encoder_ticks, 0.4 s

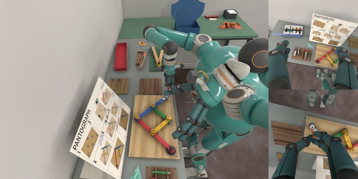R joints 112 51 -59 135 107 -96 11, 299 -65 150, -1 0 -100, -16 99 1, 0, tips 0 -7 145, 12 9 147, -12 3 145. L joints 89 132 -19 116 -59 82 -56, 378 376 435, 68 -2 -74, 3 -100 6, 126, tips 0 75 145, 12 -74 147, -12 -74 147. Torso joints 408. Base. Camera 475 678 809, 2 -73 -68, -100 3 -6
3325,2633,1375,3585,3267,954,2178,0,0,-7,145,12,9,147,-12,3,145,3061,3554,1830,3368,1374,2978,1415,126,0,75,145,12,-74,147,-12,-74,147,408,0,0,2048

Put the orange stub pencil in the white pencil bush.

3296,2659,1391,3591,3265,976,2152,0,0,2,141,12,-2,143,-12,0,143,3061,3554,1829,3368,1374,2978,1415,126,0,75,145,12,-74,147,-12,-74,147,408,0,0,2048
